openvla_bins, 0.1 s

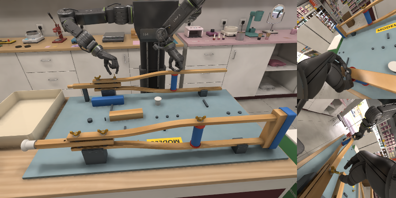R -185 -140 865, 15 95 29, 99 -16 1, 10, tips 13 24 104, 13 55 105, 6 36 62, -8 34 55, -18 33 50. L 147 -152 901, 1 83 55, -76 -35 55, 9, tips 14 -24 91, 15 -52 92, 5 -38 54, -8 -36 48, -18 -35 44. Base. Camera 551, -1 -83 -55

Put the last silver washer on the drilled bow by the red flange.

128 128 128 128 128 128 32 128 128 128 128 128 128 128 128 128 128 128 128 128 128 128 128 128 128 128 128 128 33 128 129 128 128 127 128 128 128 128 128 128 128 128 128 128 128 128 128
